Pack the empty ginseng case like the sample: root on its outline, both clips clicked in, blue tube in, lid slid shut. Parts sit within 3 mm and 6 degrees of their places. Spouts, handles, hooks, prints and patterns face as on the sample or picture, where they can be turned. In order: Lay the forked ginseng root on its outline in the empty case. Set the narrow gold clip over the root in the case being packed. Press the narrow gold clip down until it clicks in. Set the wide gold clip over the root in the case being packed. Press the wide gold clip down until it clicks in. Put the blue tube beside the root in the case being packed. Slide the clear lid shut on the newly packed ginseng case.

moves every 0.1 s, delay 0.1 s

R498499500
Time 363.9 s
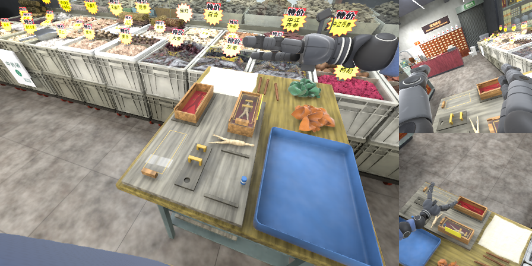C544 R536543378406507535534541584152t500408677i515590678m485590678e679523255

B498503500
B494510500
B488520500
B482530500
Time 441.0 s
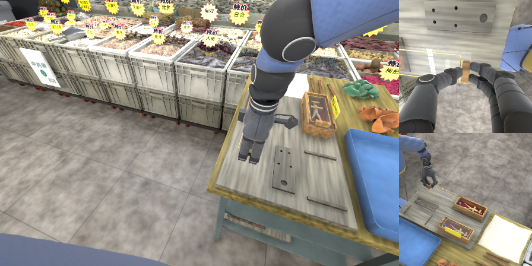C544 R537605341504599512468513406010t500484676i515517677m485516678e609454283

R502500508
R502501507
R501501508
R501502508
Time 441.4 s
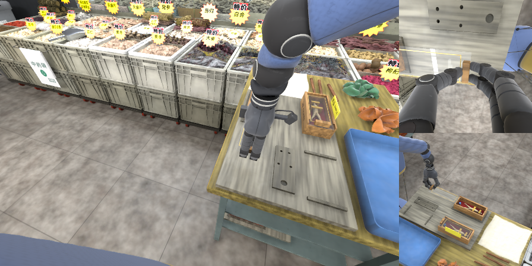C544 R539606344503600509469509405010t500484676i515517677m485516678e611456285

R502502508t500525487i500478490m500478490
R502502508
R502501508e498501503
R502499509
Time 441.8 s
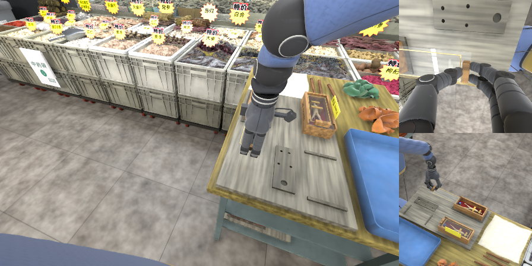C544 R540607348503600509469509406010t500484676i515517677m485516678e611458287

R503498510
R504499512
R506499519501500499500
R508499526
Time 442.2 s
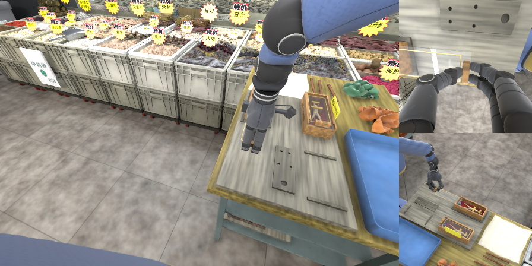C544 R542607352503600509469509406010t500484676i515517677m485516678e610459288

R509499529e498507508
R510499530e497507508
R510498531e497507509
R511498531e497508510
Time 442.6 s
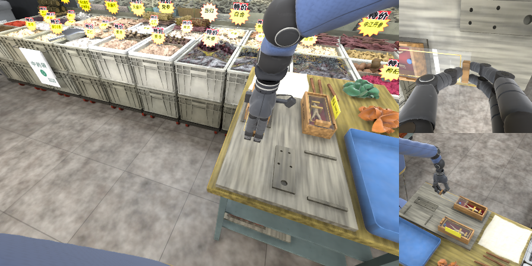C544 R546607365504600509469510406010t500484676i515517677m485516678e609461291

R511499530e497508510
R510499531e496508511
R510499531e495509512
R510498530e494509512
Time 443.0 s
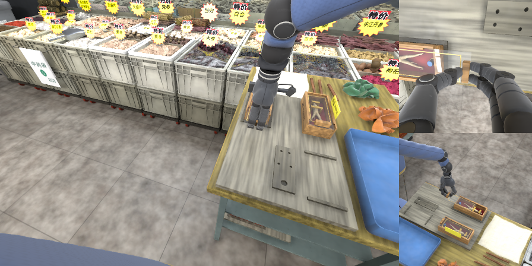C544 R551607379504600509469510406010t500484676i515517677m485516678e607464295

R510498529e494509511
R509498527e494509511
R506498520e496507508
R503498512e497505506
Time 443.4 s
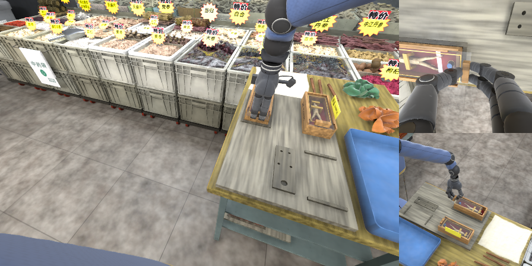C544 R556607392504600509469510406010t500484676i515517677m485516678e604468300

R502498508e498504505
R502498507e498504504
Re499503503
hold
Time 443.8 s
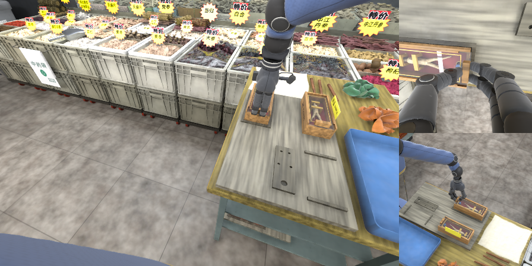C544 R557607397504599509469510406010t500484676i515517677m485516678e603469301

hold
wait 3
R498497500
hold
hold
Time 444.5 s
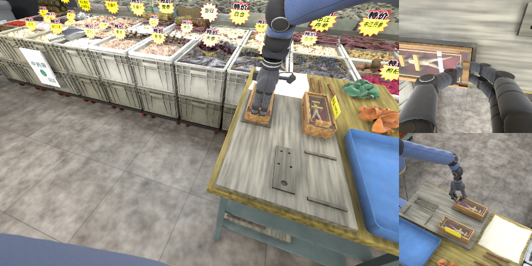C544 R557607397504599510469510406010t500484676i515517677m485516678e603469301

hold
R499499499t500513495i500489496m500488496
Rt500499500i500499500m500499500
Rt500499500i500501500m500501500
R498498500t500498500i500503500m500503500
Rt500497499i500504499m500504499
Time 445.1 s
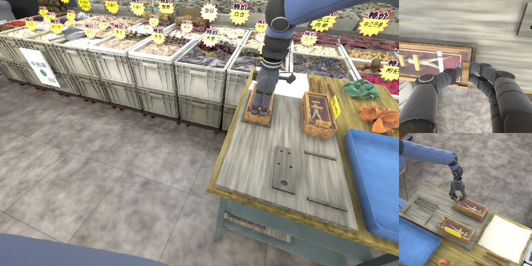C544 R557607397504599510469510406014t500481676i515518678m485517678e603469301

Rt500494500i500506500m500506500
Rt500494500
hold
hold
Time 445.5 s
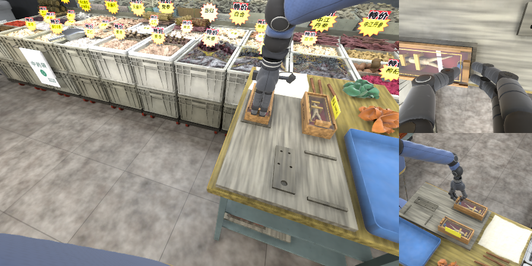C544 R557607397504599510469511406025t500476676i515523678m485523678e602469301

hold
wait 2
R499496500
R499490500
R498481499
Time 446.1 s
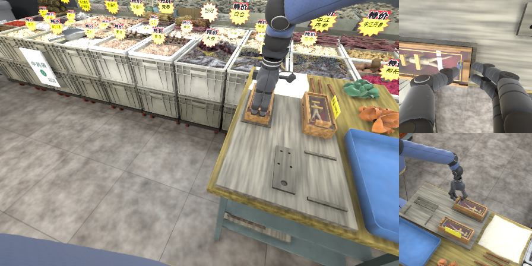C544 R557606397504599510469510406027t500474676i515524678m485524678e602469301

R496471498
R493464497e493483488
R489459495e490480486
R486462494e490483488
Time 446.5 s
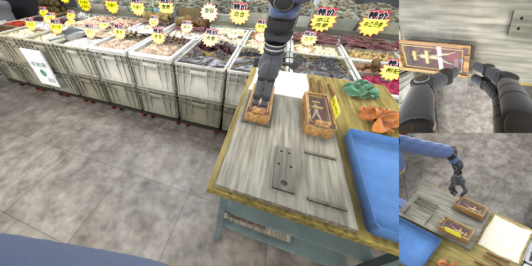C544 R555590396504599510469511406027t500474676i515524678m485524678e600460295

R486470494e492488491
R490482496e494493496
R496493498e497498500
hold
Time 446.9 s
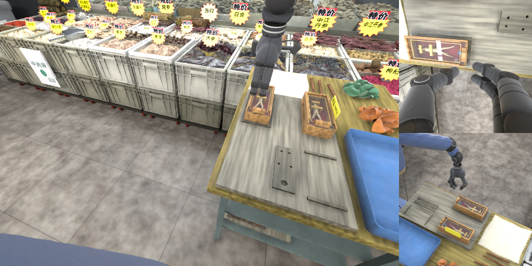C544 R551582394504599510469511406027t500474676i515524678m485524678e597456292

hold
hold
hold
hold
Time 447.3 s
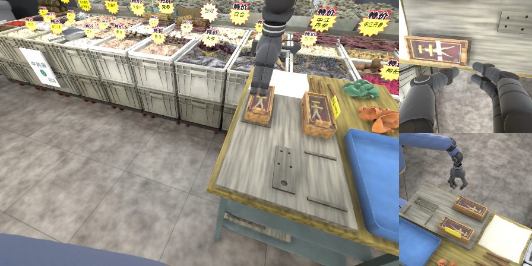C544 R551582394504599510469511406027t500474676i515524678m485524678e597456291

R498499500
hold
hold
hold
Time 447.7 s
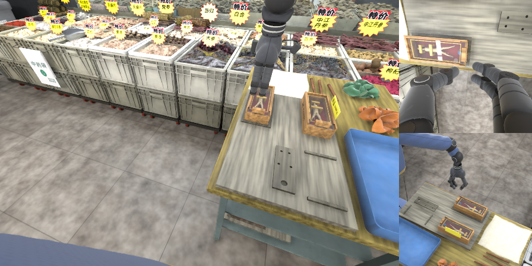C544 R551582394504599510469511406027t500474676i515524678m485524678e597456292

done
